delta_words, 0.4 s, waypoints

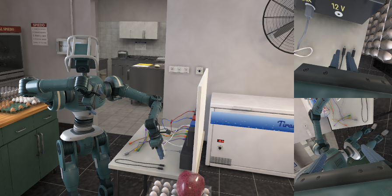R -256 359 1316, 18 62 76, -18 78 -60, 110. L 104 708 1410, 33 94 -8, -27 1 -96, 21. Base. Camera 771, 1 24 97, 100 -2 0

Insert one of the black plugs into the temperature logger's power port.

R right 0 L left 2 down 54 near 5 tipaway 0
